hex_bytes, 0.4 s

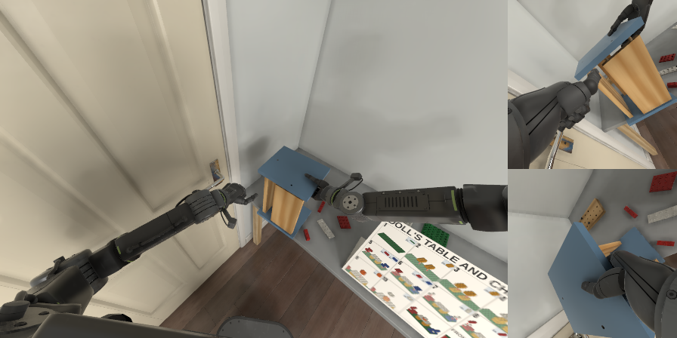R 192 510 432, -72 -5 69, 29 88 37, 11, tips 19 36 104, 17 63 107, 3 56 107, -10 51 103, -23 70 92. L -46 552 357, 14 97 21, -52 25 -82, 0, tips 62 -73 57, 18 -35 54, 4 -33 54, -8 -31 49, -17 -31 46. Base. Camera 1598, 0 73 68, 100 0 0

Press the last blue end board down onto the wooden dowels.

7E68347F97EA7F3805FFF800800800800800800800800800800800800800800800800800800800800800FFF800800800800800800800800800800800800800800800800800800
